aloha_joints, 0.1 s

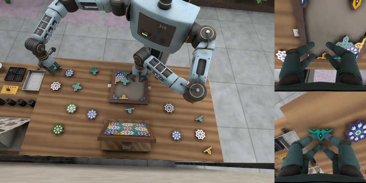R joints 77 75 -93 77 -90 74 89, 461 -513 21, 0 1 -100, -6 100 1, 15, tips 19 -14 132, 19 17 132, -19 7 132, -19 -7 132. L joints 74 20 -92 126 -107 94 42, 273 1 61, 1 0 -100, 44 -90 0, 27, tips 19 22 131, 19 -22 131, -19 -21 131, -19 21 131. Torso joints 679. Base. Camera 733 147 897, -41 -12 -91, -44 89 8
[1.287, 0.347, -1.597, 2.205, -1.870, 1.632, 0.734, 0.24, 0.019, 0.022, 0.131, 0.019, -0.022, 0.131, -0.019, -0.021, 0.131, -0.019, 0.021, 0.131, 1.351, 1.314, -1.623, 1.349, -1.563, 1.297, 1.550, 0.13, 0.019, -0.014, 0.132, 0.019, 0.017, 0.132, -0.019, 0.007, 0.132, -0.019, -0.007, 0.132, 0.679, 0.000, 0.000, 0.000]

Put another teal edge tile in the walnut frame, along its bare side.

[1.312, 0.622, -1.581, 2.319, -1.871, 1.623, 0.653, 0.25, 0.019, 0.022, 0.132, 0.019, -0.022, 0.131, -0.019, -0.022, 0.131, -0.019, 0.021, 0.131, 1.388, 1.348, -1.601, 1.435, -1.586, 1.355, 1.561, 0.00, 0.019, -0.007, 0.128, 0.019, 0.003, 0.126, -0.019, -0.006, 0.125, -0.019, 0.006, 0.125, 0.679, 0.000, 0.000, 0.000]
